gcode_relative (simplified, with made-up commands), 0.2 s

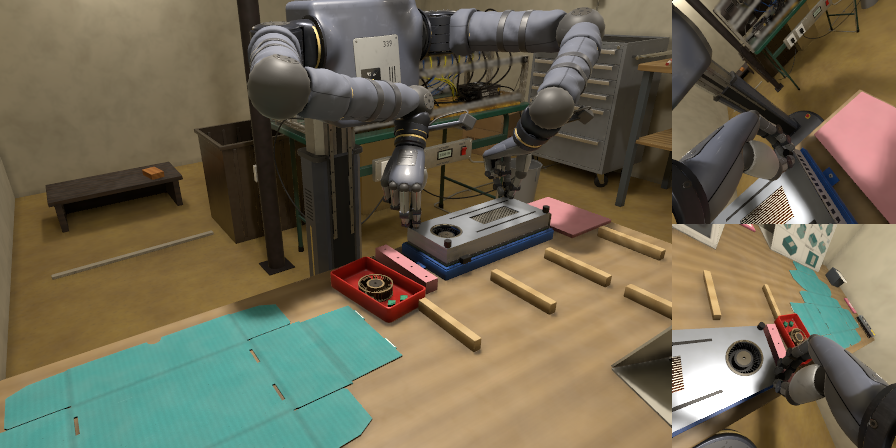R 410 -133 73, 0 1 -100, 66 -75 -1, 4, tips 15 36 124, 24 55 125, 6 54 124, -10 42 56, -22 42 51. L 417 122 73, 0 -1 -100, 98 -19 0, 3, tips 15 -36 124, 24 -53 125, 6 -54 125, -10 -43 56, -22 -41 51. Base. Camera 1061 -686 468, -78 46 -43, 53 85 -4

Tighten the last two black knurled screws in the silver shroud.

T1 G91 G1 X0.0 Y-0.9 Z0.9 A0.1 B-0.1 C-10.8 S0.0
T2 G91 G1 X0.0 Y-0.2 Z0.8 A-0.1 B0.4 C-10.2 S0.0
